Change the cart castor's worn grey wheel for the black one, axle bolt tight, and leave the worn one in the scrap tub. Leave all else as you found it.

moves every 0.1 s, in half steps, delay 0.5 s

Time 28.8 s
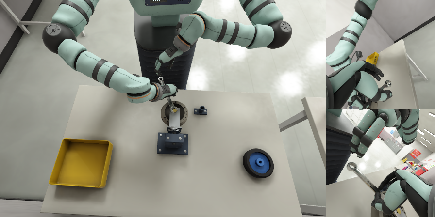C564 R508652337509599514594487530004t515525591i515547592m506537553e423595357 L506638362492599494584510554037t513485605i518435605m504436605e601604371

R493482505499504503500 L543496472499490498500e478660580
R494464501499508503500 L553500437500486500500e496576554
R479462483496516502500 L549500417499486498500e510512522
R455474457496522502500 L544498411499488498500e508494503
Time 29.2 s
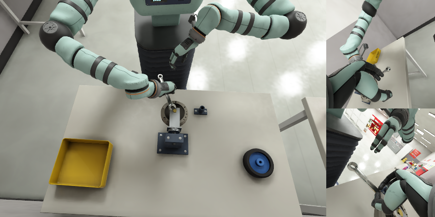C564 R507651339509599514595487530004t515525591i515547592m506537553e421594358 L519637367492599494580510560037t513485605i518435605m504436605e615602379

R436484439496524502500 L540496408499488498500
R428492431494526501500 L539498406497486499500
R427496429493526503500 L540496408497486499500
R427496429495526502500e481492511 L541496410498488501500
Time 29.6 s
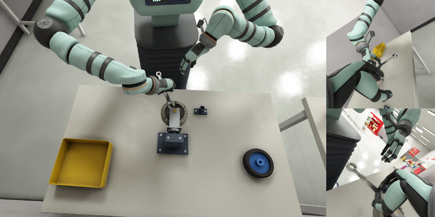C564 R505647339508599513596489526004t514525591i515547592m506537553e418591359 L529637357492600494574510566037t513485605i518435605m504436605e615625392

R430496430495524502500 L537496420498488501500
R430500430493524503500 L530496434497490499500
R434518435495524502500 L518496457497494499500
R442542443495522502500 L507496482
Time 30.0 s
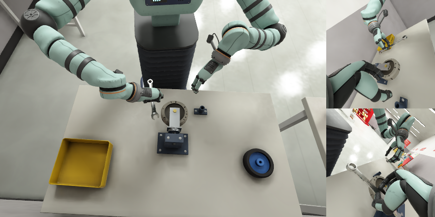C564 R491644325509599507599490507004t514525591i515547592m506537553e411588363 L538637337493600494568509573037t513485605i518435605m504436605e616623392

R461566461495516502500
R481586482
R493592494498502501500e526556495
R501588502e528552494
